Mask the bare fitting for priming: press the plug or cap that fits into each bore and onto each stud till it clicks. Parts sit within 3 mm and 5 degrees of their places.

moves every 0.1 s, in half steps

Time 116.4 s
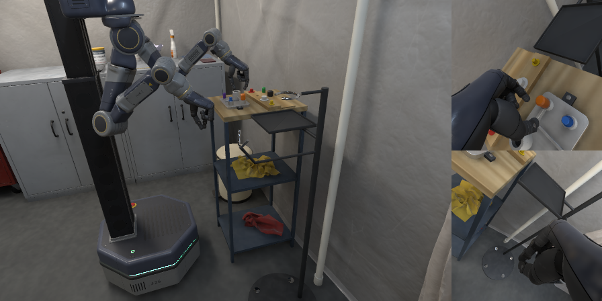C527 R478589479500600500596500529000t514538623i519549625m506544568r490541561l479540555e394583481 L514574555500600500402500518019t515476624i515430626m506456574r490460566l479461560e436573587

L525496563
L531498579
L535498589
L536498590
L536500588
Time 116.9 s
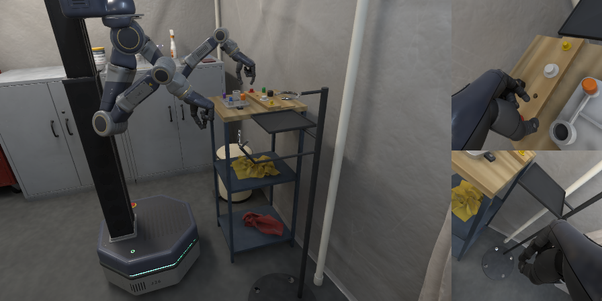C527 R478589479500600500596500529000t514538623i519549625m506544568r490541561l479540555e394583481 L523574575500600500402500518019t515476624i515430626m506456574r490460566l479461560e439570594

L536502588
L530512574
L520526551
L511532528
Ri500502500 L501528510
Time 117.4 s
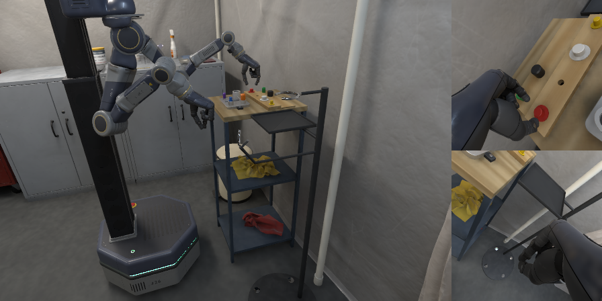C527 R478589479500600500596500529000t514538623i519549625m506544568r490541561l479540555e394583481 L531579592500600500402500518019t515476624i515430626m506456574r490460566l479461560e440568599

Ri500502500 L497518500
Ri500502500 L497506500
Ri500502500
Ri500502500
Ri500502500 L499500498
Ri500502500 L499506498t500495500i500505500
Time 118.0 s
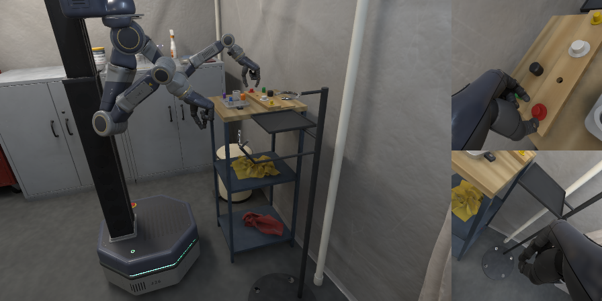C527 R478589479500600500596500529000t514538623i519549625m506544568r490541561l479540555e394583481 L531582593500600500402500518018t515476624i515430626m506456574r490460566l479461560e439569599

L497518497
L497522497i500506500
L499520498t500496500i500506500
L498514501i500506500
Lt500497500i500506500
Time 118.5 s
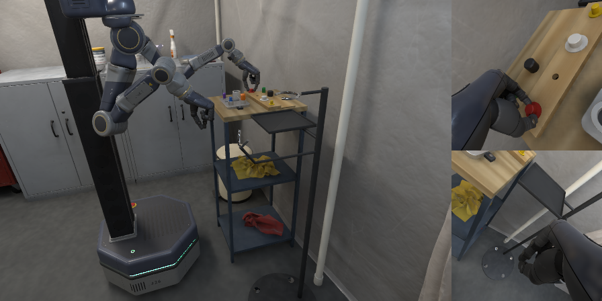C527 R478589479500600500596500529000t514538623i519549625m506544568r490541561l479540555e394583481 L531586592500600500402500518008t515470624i515438626m506456574r490460566l479461560e437571599

L497500500t500496500i500502500
Lt500495499i501507498m500500499r500500499l500500499
Lt501488496i502513495m500500497r500500497l500500497
Lt502482494i503519492
L497494500m500500497r500500497l501500497
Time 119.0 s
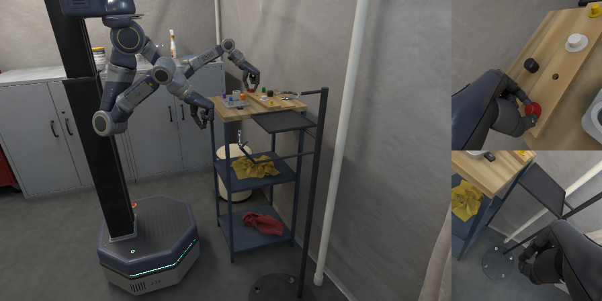C527 R478589479500600500596500529000t514538623i519549625m506544568r490541561l479540555e394583481 L531587592500600500402500518006t515469624i515440626m506456572r490460564l479461557e437571599

L497488500t502482494i503520492m500500497r500500497l501499498
L498474501m500500497l501499498
L498460501m500500497r500500497l500499498
L492448494
Ri500502500 L481440482m500500497r500499497l500500498
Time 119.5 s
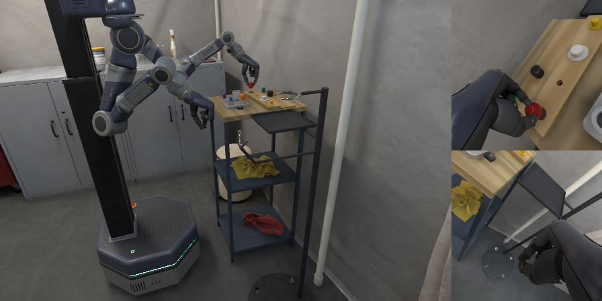C527 R478589479500600500596500529000t514538623i519549625m506544568r490541561l479540555e394583481 L530577591500600500402500518006t514469624i515440626m506456568r490460560l479459554e440569599

L467446468
L451466453m500500497r500499497l500499498
L443484444
L442496442m500500497r500499498l500499498
L446504447
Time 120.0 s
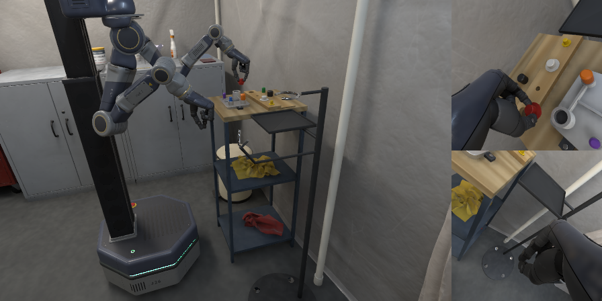C527 R478589479500600500596500529000t514538623i519549625m506544568r490541561l479540555e394583481 L516571577501600500402501518006t514469624i515440626m507456564r490458556l478458551e437572595

L456508456
L469514471
L485518489
L496514498
L500506500
